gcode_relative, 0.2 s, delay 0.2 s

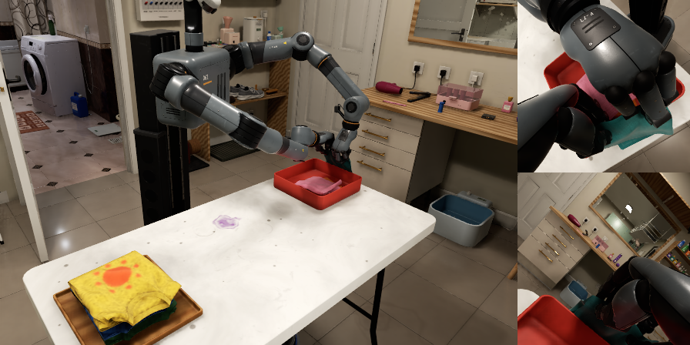R 506 278 119, 28 43 -86, 30 81 50, 0, tips 17 41 122, 24 57 124, 6 57 124, -14 43 56. L 580 247 120, 18 47 -86, 36 78 50, 0, tips 17 -43 121, 25 -59 124, 6 -57 123, -14 -43 57. Base. Camera 797 -1238 735, -33 84 -43, 92 38 4

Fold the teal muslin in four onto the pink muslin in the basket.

T1 G91 G1 X-5.9 Y-10.7 Z-4.3 A0.4 B-0.2 C0.4 S0.0
T2 G91 G1 X-4.3 Y-11.1 Z-4.8 A0.8 B-0.2 C0.0 S0.5
T2 M100 (index) 0.0 1.3 0.3
